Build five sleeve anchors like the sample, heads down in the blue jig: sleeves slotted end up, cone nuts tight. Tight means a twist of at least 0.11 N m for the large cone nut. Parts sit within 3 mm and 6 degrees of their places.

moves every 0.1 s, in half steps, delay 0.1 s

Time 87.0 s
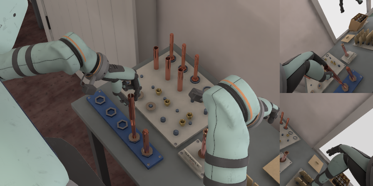C551 R554680373500600500580500560081t513490603i518589604m503590605e526686305 L492704412515597480411505455004t513471604i513448605m506462553e396686425

L496544497503500498500
L496548497
L499550498501500497500
L499550498
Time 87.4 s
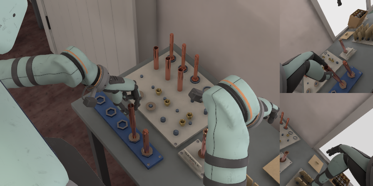C551 R554680373500600500580500560081t513490603i518589604m503590605e526686305 L492715412516597481411506456004t513471604i513448605m506462553e392687421

L498548497502500499500
L499536498
L499522498
L499512498
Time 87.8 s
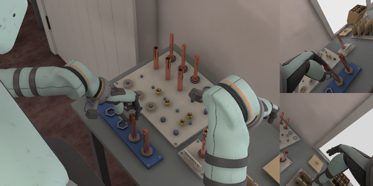C551 R554680373500600500580500560081t513490603i518589604m503590605e526686305 L492724412517597482411507456004t513471604i513448605m506462553e390689418

L499508498
hold
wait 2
L499496498t500497499i500504499
Lt500501500i500501500
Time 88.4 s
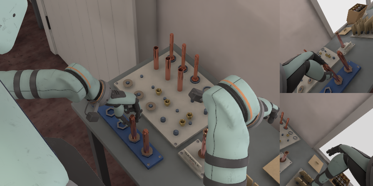C551 R554680373500600500580500560081t513490603i518589604m503590605e526686305 L492726412517597482411507456004t513471604i513448605m506462553e390689417

L499494498i500499500
L499492498t500501500i500498500
L499488498t500502500i500497500
L499482498t500503500i500497500
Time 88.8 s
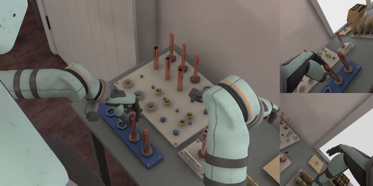C551 R554680373500600500580500560081t513490603i518589604m503590605e526686305 L492726412517597482411507456006t513473604i513446605m506462553e390689417

L499468498t500507500i500495500m500501503
L499458498m500501506
L499462498t500505500m500502506
L499472498m500500505
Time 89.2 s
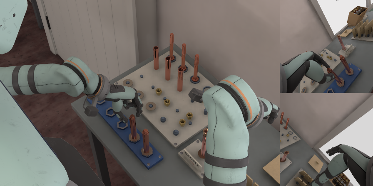C551 R554680373500600500580500560081t513490603i518589604m503590605e526686305 L492720412517597482411507456013t513478604i513442605m506463555e391688419

L499484498m500500504
Lm500500502
Lm500500502
hold
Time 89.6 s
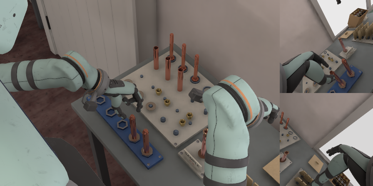C551 R554680373500600500580500560081t513490603i518589604m503590605e526686305 L492716412517597482411507456016t513481604i513440605m506464561e391688420

hold
Lt500503501i500496501m499500504
Lt500512501i500486501m499496519
Lt500522501i503480501m498477537
Lt500524499i505478499m499456539
Lt500520497i506485498m499456526
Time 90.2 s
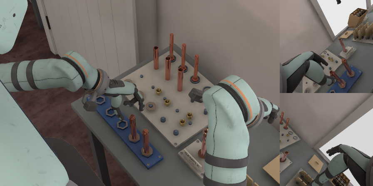C551 R554680373500600500580500560081t513490603i518589604m503590605e526686305 L492716412517597482411507456033t513490606i513429607m505461580e391688420

Li505490497m502465508
Lm502481500
hold
hold
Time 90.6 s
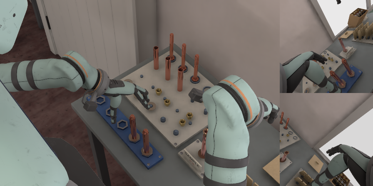C551 R554680373500600500580500560081t513490603i518589604m503590605e526686305 L492716412517597482411507456081t512509603i519415606m505414605e391688420

hold
L504488503t500493502i501500500m500503500
L510476510t500487501i500505499m500509500
L526470529503504501500t500484501i500509499m500513500
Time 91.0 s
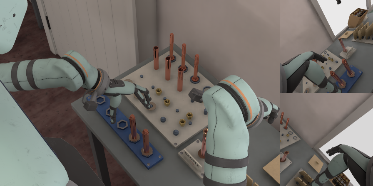C551 R554680373500600500580500560081t513490603i518589604m503590605e526686305 L492715413517597482411507456081t512510603i520415606m505411605e392688420

L545468548505508502500t500487500i500508499m500512500
L558472562507510501500t500488500i500509499m500512500
L564480570509512500500t500487500i500512500m500512500
L566486573509512500500t500487500i500513500m500512500
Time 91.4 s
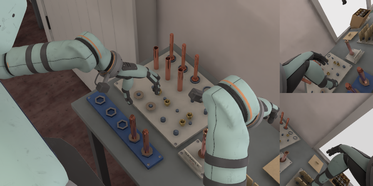C551 R554680373500600500580500560081t513490603i518589604m503590605e527686305 L501710422515598484408508460055t512493604i520425605m505425605e401684429

L566488573509510500500t500490500i500513500m500512500
L566492573509510500500t500497500i500505500m500510500
L566496573509510500500t500498500i500504500m500505500
L566500573509510500500t500501500i501500500m500500499
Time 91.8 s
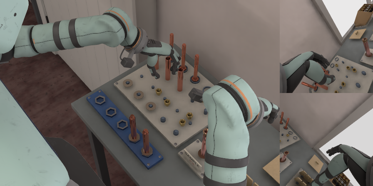C551 R554680373500600500580500560081t513490603i518589604m503590605e526686305 L516708439513598489405509469029t512481604i520439605m505439605e415677438

L568504572508510498500t501495499i500503500m500501499
L564510570508510498500t500501500i500500501m500500501
L558514562509510500500t500497499i500501500m500502500
L542518546506506499500t500500501i500501500m500501500
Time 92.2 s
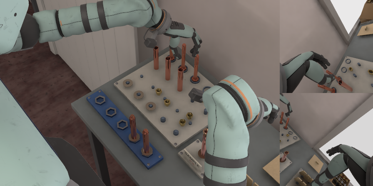C551 R554680373500600500580500560081t513490603i518589604m503590605e526686305 L531710456513599493403511477025t513479604i520441605m505441605e431671442

L526522527503502498500t500498500i500503500
L511518512t500495499i500504499m500502499
L501512502t500501500i500501500m500500501
Lt500501500
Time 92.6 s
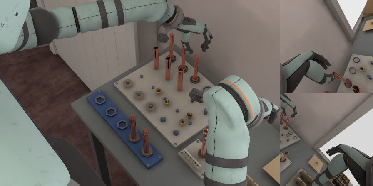C551 R554680373500600500580500560081t513490603i518589604m503590605e526686305 L538714464513599495403512480023t513478604i520443605m505442605e440668440

hold
L499498498
hold
L499498498
L498508497
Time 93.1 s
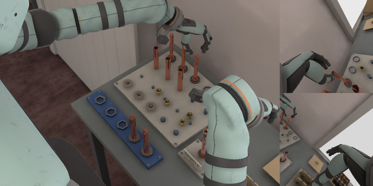C551 R554680373500600500580500560081t513490603i518589604m503590605e526686305 L538715464513599495403512480024t513479604i520443605m505442606e440669440

L498520497
L498530497
L499538498
L499532498
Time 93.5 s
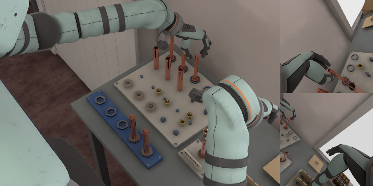C551 R554680373500600500580500560081t513490603i518589604m503590605e526686305 L538721464513599495403512480024t513479604i520443605m505442606e441670439

L498518497503500501500
L498506497
hold
hold
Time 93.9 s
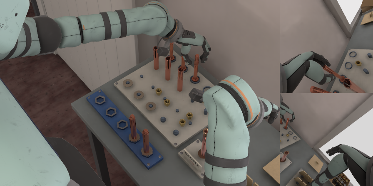C551 R554680373500600500580500560081t513490603i518589604m503590605e526686305 L538725464513599496403512481024t513479604i520443605m505442606e442671437

hold
hold
hold
L499494498
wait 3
Lt500496500i500505500m500506499
hold
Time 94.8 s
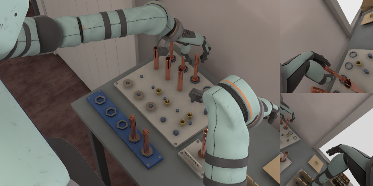C551 R554680373500600500580500560081t513490603i518589604m503590605e526686305 L538725464513599496403512481023t513479604i520443605m505442606e442671437

Lt500496500i500505500m500506500
Lt500496500i500506500m500505500
Li500505500m500504500
Lt500497500i500506500m500505500
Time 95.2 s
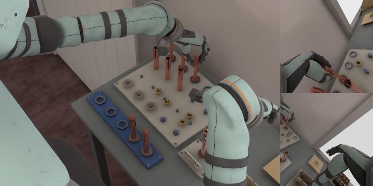C551 R554680373500600500580500560081t513490603i518589604m503590605e526686305 L538725464513599496403512481012t513474604i520449606m505449605e442671437

Lt500496500i500506500m500505500
Lt500496500i500506500m500505500
Lt500501500i500501499m500505500
Lt500498499i499503498m500501499
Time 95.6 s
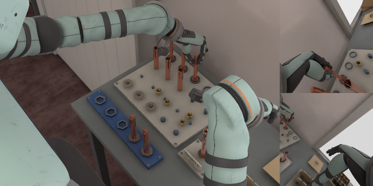C551 R554680373500600500580500560081t513490603i518589604m503590605e526686305 L538725464513599496403512481005t513472605i521454606m505454606e442671437

Lt501493498i499504498m500502498
Lt501488497i499505499m500502498
Lt501491498m500502499
Li498505498
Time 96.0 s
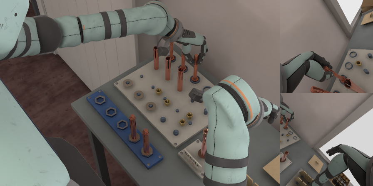C551 R554680373500600500580500560081t513490603i518589604m503590605e526686305 L538725464513599496403512481003t513470604i521454606m505454605e442671437

Li498506498m500503499
hold
hold
L498484497t501492497m499504498
L498468497
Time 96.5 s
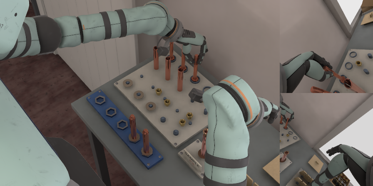C551 R554680373500600500580500560081t513490603i518589604m503590605e526686305 L538725464513599496403512481003t513471604i521455606m506454605e442671437

L495444496
L491422491500502500500t501491497
L481408483500506500500t501490497i498506497
L470400475500508500500i498507497
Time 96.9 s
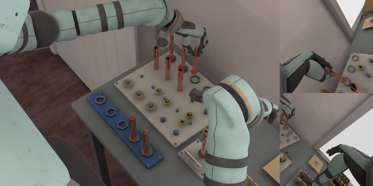C551 R554680373500600500580500560081t513490603i518589604m503590605e526686305 L537714463513599496403512481003t513470604i521455606m505455605e439669440

L456404467500508500500m500504498
L443416459497506499500t501490497
L431434447498506501500
L424448442498508501500
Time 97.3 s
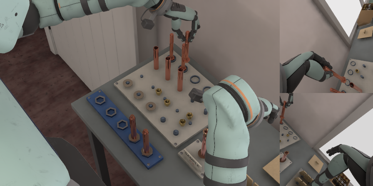C551 R554680373500600500580500560081t513490603i518589604m503590605e526686305 L528695456513599496402512486002t513470604i521455606m505455605e427665447

L417468439498508501500
L414486436498508501500e421502498
L414504433498508501500
L417520434498508501500
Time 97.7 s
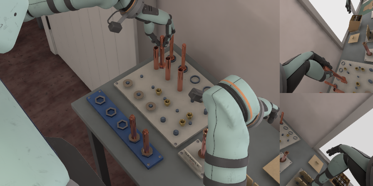C551 R554680373500600500580500560081t513490603i518589604m503590605e526686305 L511688443513599495401512491002t513470604i521455606m505455605e410663449

L420538439498508501500
L425552444498508501500
L436568451500508500500
L449580458501508502500e446536452
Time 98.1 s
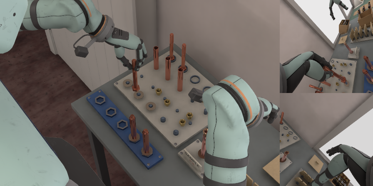C551 R554680373500600500580500560081t513490603i518589604m503590605e526686305 L493696431513599494401512496002t513470604i521455606m505455605e393666444

L465584469499506503500
L478580480498504501500
L488560491
L495536496
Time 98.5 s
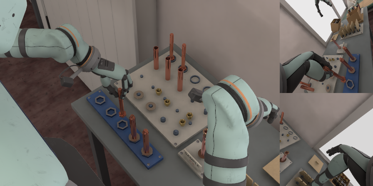C551 R554680373500600500580500560081t513490603i518589604m503590605e526686305 L485715424512599493401512501002t513470604i521455606m505455605e384673434

L499518498
L501506497
L499502498
L499500498
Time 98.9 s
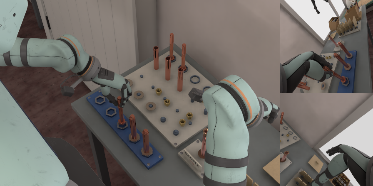C551 R554680373500600500580500560081t513490603i518589604m503590605e526686305 L484721424512599493401512501002t513470604i521455606m505455605e383675432

hold
hold
L500500500502508499500
L498502501502516499500
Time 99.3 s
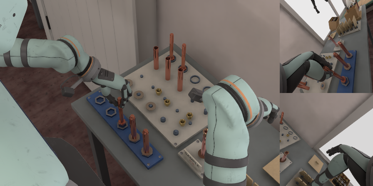C551 R554680373500600500580500560081t513490603i518589604m503590605e526686305 L484721424512599493401512501002t513470604i521455606m505455605e383675432

L499502498500512500500
L499504498
L499504498
L498504497
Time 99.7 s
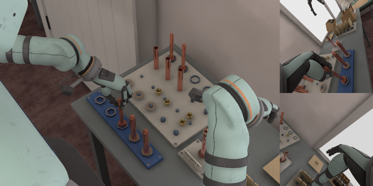C551 R554680373500600500580500560081t513490603i518589604m503590605e526686305 L484723424511599493401512508002t513470604i521455606m505455605e384673434

L500504496
L499504498
hold
hold
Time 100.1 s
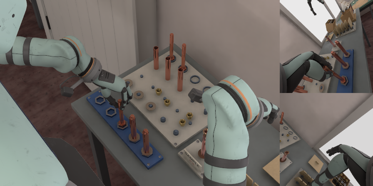C551 R554680372500600500580500560081t513490603i518589604m503590605e526686305 L484723424512599493401512508002t513470604i521455606m505455605e384673434

hold
L499498498
L499492498
L499490498
L499488498t500490497
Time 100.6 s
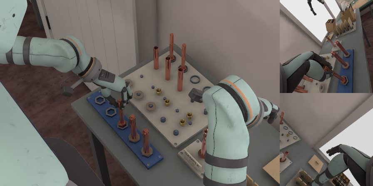C551 R554680373500600500580500560081t513490603i518589604m503590605e527686305 L484723424511599493401512508002t513470604i521455606m505455605e384673434

hold
L499492498
hold
L501494497
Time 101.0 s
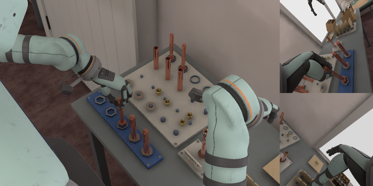C551 R554680373500600500580500560081t513490603i518589604m503590605e526686305 L484722424511599493401512508002t513470604i521455606m505455605e384673435

hold
hold
hold
L497498495500498500500
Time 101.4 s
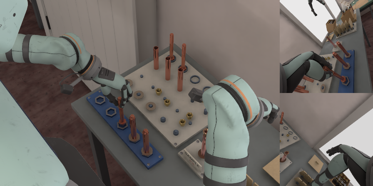C551 R554680373500600500580500560081t513490603i518589604m503590605e526686305 L484721424511599493401512508002t512470604i521455606m505455605e384673435

L495498496500496500500
L496500497
L498504497
L498506497
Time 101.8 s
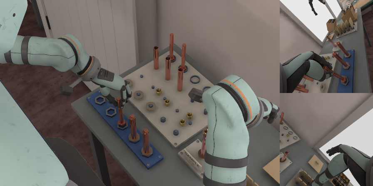C551 R554680373500600500580500560081t513490603i518589604m503590605e526686305 L484722424512599493401512507002t512470604i521455606m505455605e384673434

L499504498
L501502497
L501502497
L499502498
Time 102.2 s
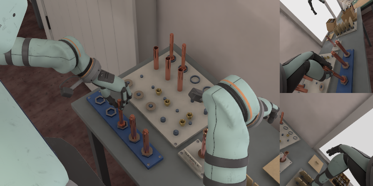C551 R554680373500600500580500560081t513490603i518589604m503590605e526686305 L484723424512599493401512507002t512469604i521455606m505455605e384674433

hold
hold
L497496499
L498490497
L498488497
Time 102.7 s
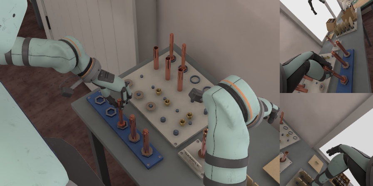C551 R554680373500600500580500560081t513490603i518589604m503590605e527686305 L484723424511599493401512507002t512469604i521455606m505454605e384674433

L499488498
L499492498
L499492498
hold
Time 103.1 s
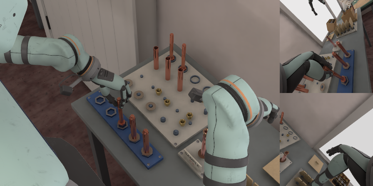C551 R554680373500600500580500560081t513490603i518589604m503590605e526686305 L484722424512599493401512507002t512469604i521455606m505454605e383673434

L501494497
hold
hold
hold
L498498497
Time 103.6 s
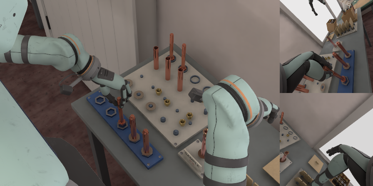C551 R554680373500600500580500560081t513490603i518589604m503590605e526686305 L484721424512599493401512507002t512469604i521455606m505454605e384673434

L499500498
L499502498500502500500
L499504498
L499504498
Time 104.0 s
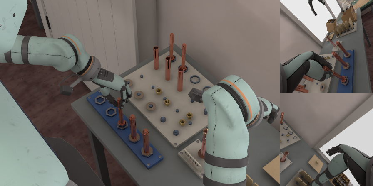C551 R554680373500600500580500560081t513490603i518589604m503590605e526686305 L484722424511599492401512507002t512469604i521455606m505454605e384673434

L501504497
L500502496
L498500497
L499500498
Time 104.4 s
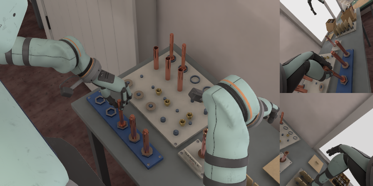C551 R554680373500600500580500560081t513490603i518589604m503590605e526686305 L484723424511599492401512508002t512469604i521455606m505454605e384673434

hold
hold
Li498508497
hold
L499498498
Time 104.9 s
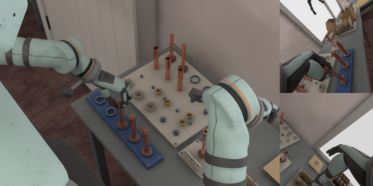C551 R554680373500600500580500560081t513490603i518589604m503590605e526686305 L484724424511599492401512508002t512469604i521455606m505454605e384674434

L499500498
L498500497
hold
hold
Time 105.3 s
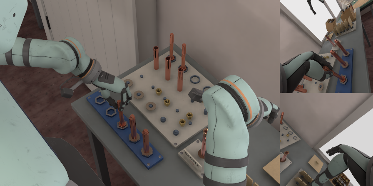C551 R554680373500600500580500560081t513490603i518589604m503590605e526686305 L484724424511599492401512508002t512470604i521456605m505454605e384674433

hold
Lt501495499i498504499m500502499
Lt501500500i500501500m500501500
L499494498t500501500i500499500m500499500
Lt500501500i500498500m500498500
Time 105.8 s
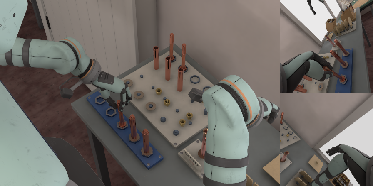C551 R554680373500600500580500560081t513490603i518589604m503590605e526686305 L484724424511599492401512507003t513471605i521455606m505454605e384674433

L501490497t500502500m500497500
L501482497t500503500i500497500m500497500
L499470498t500509500i501489499m500490500e499496503
L499462498t500508500i500489499
